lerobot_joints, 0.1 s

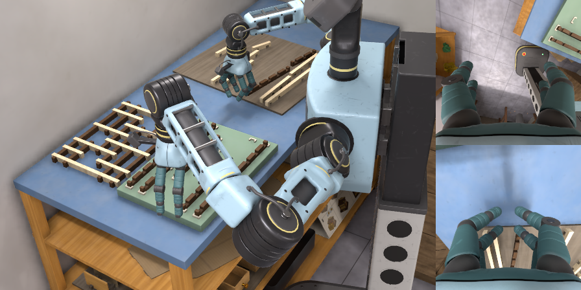R joints 73 88 -77 119 -93 86 -122, 386 -376 867, 1 1 -100, 89 -45 1, 20, tips 18 -18 131, 19 18 131, -19 18 130, -19 -17 130. L joints 140 79 -106 119 -64 115 -46, 341 329 1086, 0 0 -100, 0 -100 0, 112, tips 19 65 131, 19 -65 131, -19 -65 131, -19 65 131. Torso joints 625. Base. Camera -12 1232 1911, 23 -77 -60, -97 -24 -6
{"right_j1.pos": 73.2, "right_j2.pos": 88.1, "right_j3.pos": -77.5, "right_j4.pos": 119.0, "right_j5.pos": -92.6, "right_j6.pos": 85.7, "right_j7.pos": -122.1, "right_grip.pos": 18, "right_thumb_x.pos": 18.2, "right_thumb_y.pos": -18.2, "right_thumb_z.pos": 130.6, "right_index_x.pos": 18.6, "right_index_y.pos": 18.0, "right_index_z.pos": 130.8, "right_middle_x.pos": -18.6, "right_middle_y.pos": 17.7, "right_middle_z.pos": 130.4, "right_ring_x.pos": -18.6, "right_ring_y.pos": -17.5, "right_ring_z.pos": 130.4, "left_j1.pos": 140.3, "left_j2.pos": 78.8, "left_j3.pos": -105.7, "left_j4.pos": 118.5, "left_j5.pos": -64.2, "left_j6.pos": 114.5, "left_j7.pos": -45.9, "left_grip.pos": 100, "left_thumb_x.pos": 18.6, "left_thumb_y.pos": 65.1, "left_thumb_z.pos": 131.1, "left_index_x.pos": 18.6, "left_index_y.pos": -65.0, "left_index_z.pos": 131.1, "left_middle_x.pos": -18.6, "left_middle_y.pos": -65.0, "left_middle_z.pos": 131.1, "left_ring_x.pos": -18.6, "left_ring_y.pos": 65.1, "left_ring_z.pos": 131.1, "t1.pos": 624.8, "forward.pos": 0.0, "left.pos": 0.0, "turn_left.pos": 0.0}

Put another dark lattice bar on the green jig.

{"right_j1.pos": 71.6, "right_j2.pos": 97.7, "right_j3.pos": -77.6, "right_j4.pos": 114.9, "right_j5.pos": -90.3, "right_j6.pos": 83.3, "right_j7.pos": -133.0, "right_grip.pos": 18, "right_thumb_x.pos": 18.2, "right_thumb_y.pos": -18.3, "right_thumb_z.pos": 130.6, "right_index_x.pos": 18.6, "right_index_y.pos": 18.1, "right_index_z.pos": 130.8, "right_middle_x.pos": -18.6, "right_middle_y.pos": 17.9, "right_middle_z.pos": 130.4, "right_ring_x.pos": -18.6, "right_ring_y.pos": -17.6, "right_ring_z.pos": 130.4, "left_j1.pos": 140.2, "left_j2.pos": 78.8, "left_j3.pos": -105.7, "left_j4.pos": 118.5, "left_j5.pos": -64.2, "left_j6.pos": 114.5, "left_j7.pos": -45.9, "left_grip.pos": 100, "left_thumb_x.pos": 18.6, "left_thumb_y.pos": 65.1, "left_thumb_z.pos": 131.0, "left_index_x.pos": 18.6, "left_index_y.pos": -65.1, "left_index_z.pos": 131.0, "left_middle_x.pos": -18.6, "left_middle_y.pos": -65.1, "left_middle_z.pos": 131.1, "left_ring_x.pos": -18.6, "left_ring_y.pos": 65.1, "left_ring_z.pos": 131.0, "t1.pos": 624.8, "forward.pos": 0.1, "left.pos": 0.0, "turn_left.pos": 0.0}
